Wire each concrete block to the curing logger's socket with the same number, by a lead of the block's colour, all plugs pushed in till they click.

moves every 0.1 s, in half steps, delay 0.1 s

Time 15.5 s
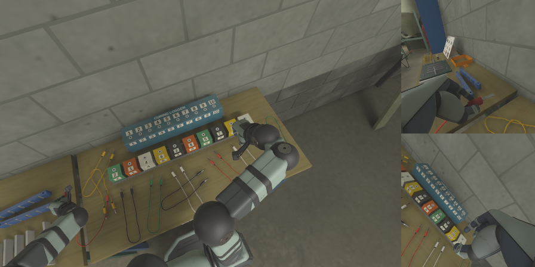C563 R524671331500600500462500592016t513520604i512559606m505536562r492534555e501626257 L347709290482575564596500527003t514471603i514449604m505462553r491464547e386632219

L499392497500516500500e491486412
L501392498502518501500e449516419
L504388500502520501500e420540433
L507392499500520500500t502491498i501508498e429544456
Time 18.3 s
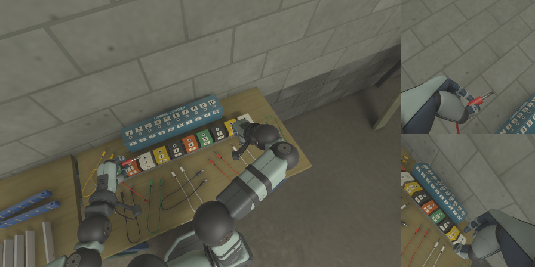C563 R524671331500600501462500593016t513520604i512559606m505536562r492534555e501626257 L439649302509577563517561422002t514471604i513449605m505462553r491464547e387630213

L577502508505520519500e533496541
L556502506503514514500e524500531
L528502501501508507500
Lt500492498
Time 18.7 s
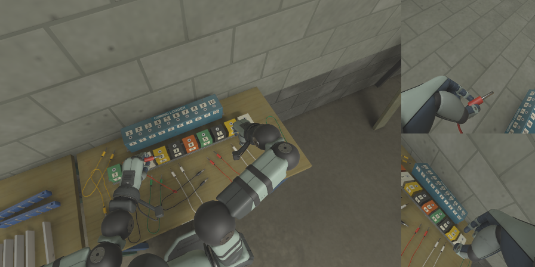C563 R524671331500600500462500593016t513520604i512559606m505536562r492534555e501626257 L452650304507577563501563423002t514471604i513449605m505462553r491464547e393629219

L498498495
hold
hold
hold
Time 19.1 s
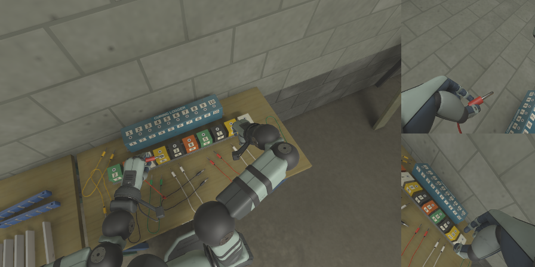C563 R524671331500600501462500592016t513520604i512559606m505536562r492534555e501626257 L452649304508577563501564423002t514471604i513449605m505462553r491464547e393629219

hold
L516512502501504507500
L534528507504508512500
L544552514505512519500
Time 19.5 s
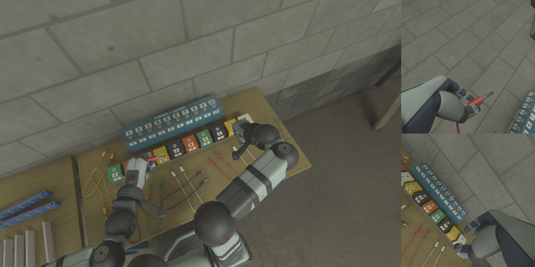C563 R524671331500600501462500593016t513520604i512559606m505536562r492534555e501626257 L455652305506577564497564424002t514471604i513449605m505462553r491464547e395629220

L543572517505514526500
L523590518504512528500
L498596516504510528500e506514543
L474596515502508527500e495520543
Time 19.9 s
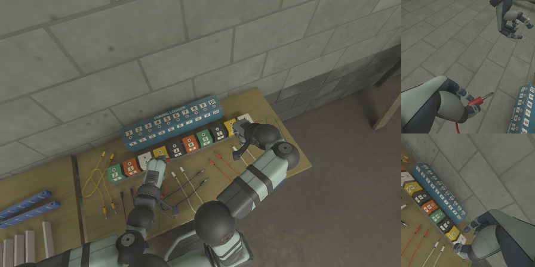C563 R525671331500600500462500592016t513520604i512559606m505536562r492534555e501626257 L460670309497575566477564427002t514471604i513449605m505462553r491464547e400630228

L461594516502504527500e490522539
L454588518499502528500e489524537
L448580522499502528500e483526536
L437574526498500527500e470530535
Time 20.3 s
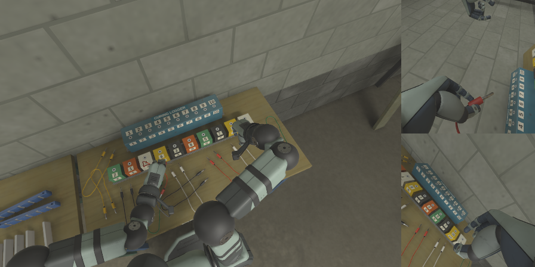C563 R524671331500600501462500592016t513520604i512559606m505536562r492534555e501626257 L450689314484573566463558427002t514471604i513449605m505462553r491464547e397635236

L430568530498500527500
L424562532496498526500
L421554535493498527500
L418546536493500527500
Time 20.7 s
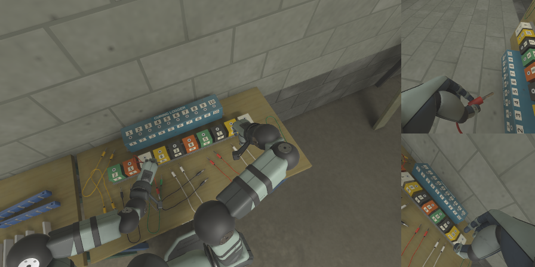C563 R524671331500600500462500593016t513520604i512559606m505536562r492534555e501626257 L435702321469571564453547425002t514471604i513449605m505462553r491464547e388642241

L414542536493502527500
L414538536492502525500
L413536538490504524500
L413538538488506525500
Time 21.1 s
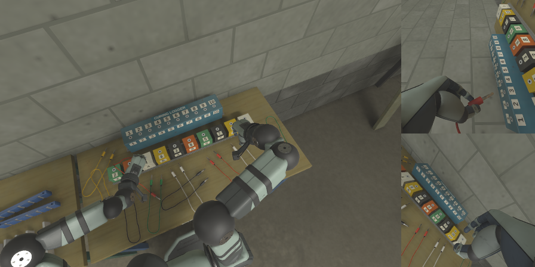C563 R524671331500600501462500593016t513520604i512559606m505536562r492534555e501626257 L416711329457568560445533423002t514471604i513449605m505462553r491464547e376650241

L416542537488508525500
L423552535488510525500e464542503
L429560531488514523500
L437570526488516523500
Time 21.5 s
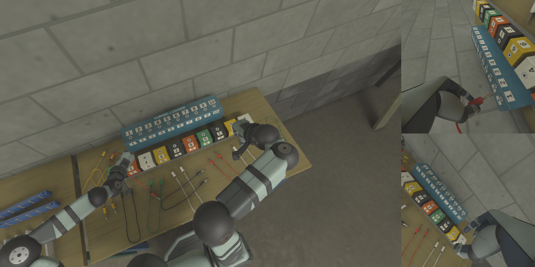C563 R524671331500600501462500593016t513520604i512559606m505536562r492534555e501626257 L399723337450565557435515426002t514471604i513449605m505462553r491464547e369659241

L448578522489516521500
L466580514491514516500t499492497
L480576507494510510500
L490564503496506505500
